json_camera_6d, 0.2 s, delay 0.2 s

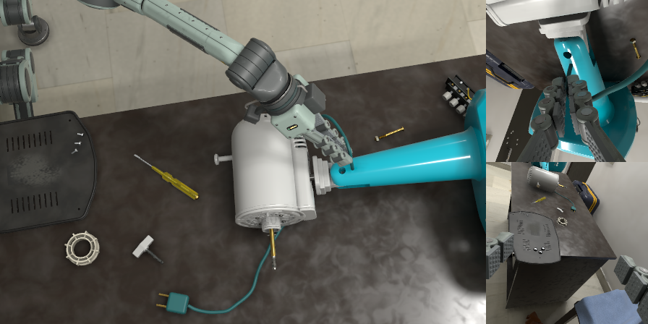R -810 -99 1137, 92 34 18, -21 84 -49, 116. L 163 -14 1235, 62 52 58, 8 -78 61, 5. Camera 1976, -4 -32 -95
{"right": {"position": [-0.810, -0.099, 1.137], "rotation": [0.317, -0.419, -0.851, -0.211, 0.843, -0.494], "gripper": 0.116}, "left": {"position": [0.163, -0.014, 1.235], "rotation": [-0.781, 0.332, 0.530, 0.083, -0.785, 0.614], "gripper": 0.005}}

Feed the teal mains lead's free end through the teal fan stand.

{"right": {"position": [-0.809, -0.099, 1.137], "rotation": [0.317, -0.419, -0.851, -0.211, 0.843, -0.494], "gripper": 0.116}, "left": {"position": [0.166, -0.006, 1.253], "rotation": [-0.777, 0.275, 0.567, 0.134, -0.807, 0.575], "gripper": 0.000}}
